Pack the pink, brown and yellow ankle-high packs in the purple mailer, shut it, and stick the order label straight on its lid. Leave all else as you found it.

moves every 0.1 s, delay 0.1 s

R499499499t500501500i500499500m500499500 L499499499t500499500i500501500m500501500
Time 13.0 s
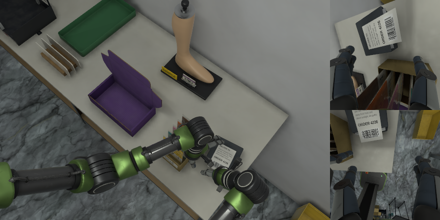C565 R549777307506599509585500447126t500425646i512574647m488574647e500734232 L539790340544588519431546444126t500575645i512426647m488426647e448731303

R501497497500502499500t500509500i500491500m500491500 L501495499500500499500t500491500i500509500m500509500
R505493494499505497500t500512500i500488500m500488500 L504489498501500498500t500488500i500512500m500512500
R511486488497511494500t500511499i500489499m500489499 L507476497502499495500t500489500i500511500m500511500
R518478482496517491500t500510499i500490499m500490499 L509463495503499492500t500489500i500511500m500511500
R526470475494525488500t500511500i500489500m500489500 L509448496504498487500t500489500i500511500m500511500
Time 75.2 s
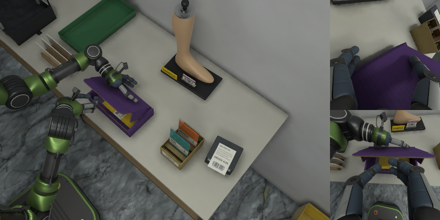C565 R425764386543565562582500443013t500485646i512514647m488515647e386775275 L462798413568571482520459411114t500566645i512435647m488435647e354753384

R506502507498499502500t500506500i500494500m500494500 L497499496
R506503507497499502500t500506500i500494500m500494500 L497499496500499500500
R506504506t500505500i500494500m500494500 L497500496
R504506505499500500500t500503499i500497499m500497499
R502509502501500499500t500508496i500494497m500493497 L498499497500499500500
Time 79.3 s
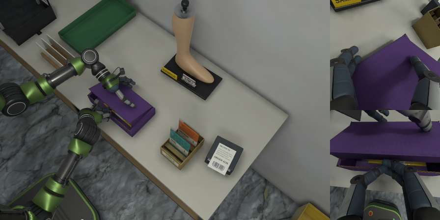C565 R433800390537572559585500447000t500497641i512502645m488504646e386775273 L459799410569572491514475404115t500568645i512434647m488438648e350757379

R498496497t500498501i500503501m500501500 L495514495512503501500t500498501m500499500
R495493493t500500501i500501500m500498499 L494516495511503502500m500498500
R491489489501500499500t500502501i500499500m500497499 L495518495510503502500t500497501m500497499
R487485485502500498500t500503500 L495519495509503503500t500496501
R485481482t500504499i500498499m500496498 L496518496t500494502
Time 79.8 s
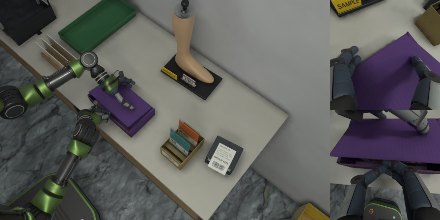C565 R431800388536572559585501447000t500497642i512503645m488504646e385775271 L459800410570572497511485402118t500570644i512434647m488436647e349759377

R485485482502500498500t500504499i500497499m500495498 L498513497t500493502
R487489485t500505499i500495498m500494498 L500505499
R491494490501500499500t500505498i500494497m500493497 L503498501502500501500t500492503
Rt500506498 L506490503501499501500t500492502
Rt500507497i500492496m500492496 L510480506500498500500t500492502m500503501
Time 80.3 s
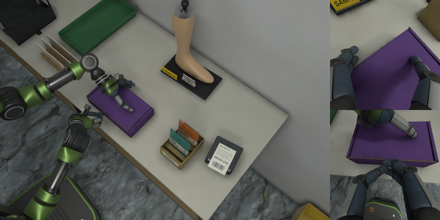C565 R426794382538570561585500447000t500499643i512504646m488504646e381775264 L458803409568573499510489401119t500569645i512434647m488433646e349759377

Rt500503499i500496498m500495497 L512471507499497500500
Rt500497501i500501500m500499499 L510471505498497500500t500502499m500501500
L507476504498498500500t500504499
Rm500499500 L504486502t500504499m500499500
hold
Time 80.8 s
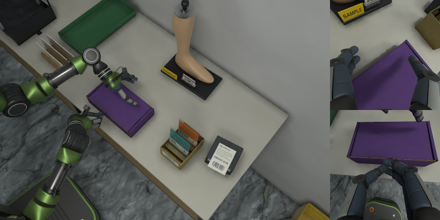C565 R425794381538570561585500447000t500498643i512505646m488505646e380775263 L463794412568573499513487402112t500564646i512434647m488435647e352757379

hold
Rt500498501m500499499 Lt500501500
L499499499
hold
R501499498500500499500t500497501i500501500 L498498499499499500500t500495500i500504500m500505500
R507498495500500497500t500491502i500507501m500506501 L495496500497497501500
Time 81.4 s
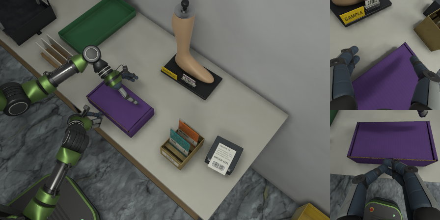C565 R425794381538570561585500447000t500498643i512505646m488505646e380775263 L463792412568573499513486402115t500567646i512434647m488434647e353756379

R516497490500500494500t500482502i500515501m500514501 L491492502493495503500t500495500m500505500
R529496482500500489500t500481502i500518501m500518501 L484487505488491505500t500495500i500503499m500505500
R541495474499501484500t500485500m500514500 L478481507482488508500t500495500i500503499m500505500
R554494466498501480500t500492500 L471477509477484511500t500495500i500504500m500505500
R562493461496501477500t500497500 L467473510473483513500t500495500i500505500m500505500
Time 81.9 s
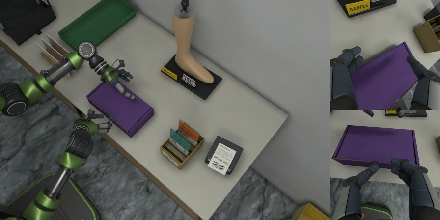C565 R436793375547564560584488447029t500476645i512522647m488522647e379775262 L458788414563577495525473407099t500558646i512441646m488443647e350757380

R567492459495501476500 L465472511471483515500t500495500i500505500m500505500
R568492458494501476500i500500499m500500499 L467473511470484515500t500495500i500505500m500505500
R569492458492501477500t500501500i500499499 L470476511472486514500t500495500i500505500m500505500
R569491458491500478500m500499500 L474479509476489512500t500495500i500505500m500505500
R570491458490500478500 L480484506482492509500t500495500i500505500m500505500
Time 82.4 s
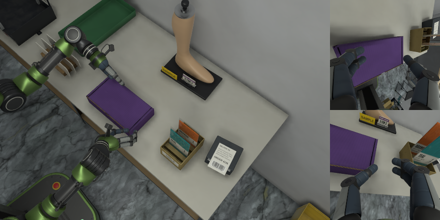C565 R465789359567549556575458449031t500475645i512523646m488523646e378775262 L444777418550583475553448433084t500550646i512448647m488450646e346757384

R569491457489499479500 L487489503488495506500t500495500i500505500m500505500
R568491454487498479500 L493494501t500495500i500505500m500505500
R565491452485496479500 L497497500497499502500t500495500i500505500m500505500
R563490449483493478500 Lt500495500i500505500m500505500
R560491448481490478500 Lt500495500i500505500m500505500
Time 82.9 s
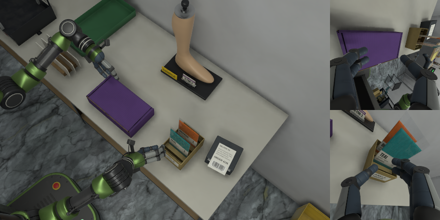C565 R494786340578536552559429461030t500476645i512523646m488523647e385775267 L440773419546582466561443445070t500543646i512455646m488457646e345757387

R559491451479485479500 Lt500495500i500505500m500505500
R559493458477481480500 Lt500495500i500505500m500505500
R560495470476477483500 Lt500495500i500505500m500505500
R562498479475473487500 Lt500495500i500505500m500505500
R563500487475470491500 Lt500495500i500505500m500505500
